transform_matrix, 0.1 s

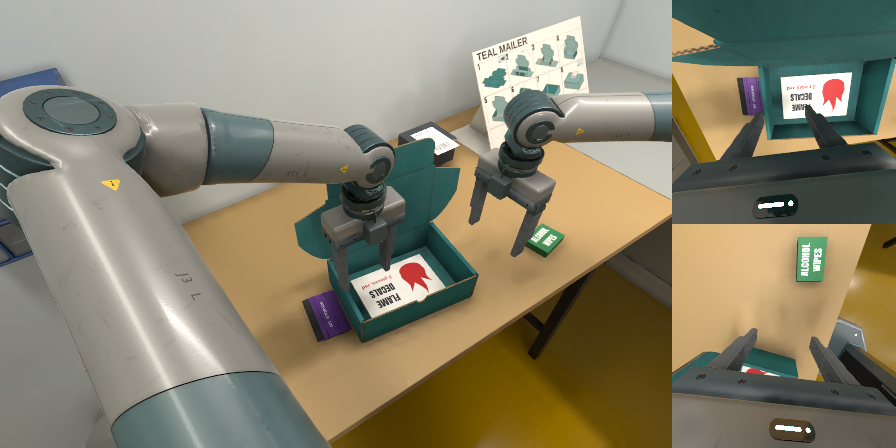R 561 -206 95, 0 0 -100, -98 -22 0, 98. L 558 82 114, 0 0 -100, 14 -99 0, 77. Base. Camera 141 252 692, 68 -20 -71, -34 -94 -6
right matrix: 0.221 -0.975 -0.001 0.561 -0.975 -0.221 -0.001 -0.206 0.000 0.001 -1.000 0.095; gripper: 0.098
left matrix: 0.990 0.141 0.002 0.558 0.141 -0.990 -0.001 0.082 0.002 0.002 -1.000 0.114; gripper: 0.077
base: 0.000 0.000 0.000

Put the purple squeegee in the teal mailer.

right matrix: 0.272 -0.962 -0.002 0.562 -0.962 -0.272 0.000 -0.267 0.000 0.002 -1.000 0.088; gripper: 0.095
left matrix: 0.945 0.327 0.001 0.555 0.327 -0.945 0.000 0.092 0.001 0.001 -1.000 0.114; gripper: 0.083
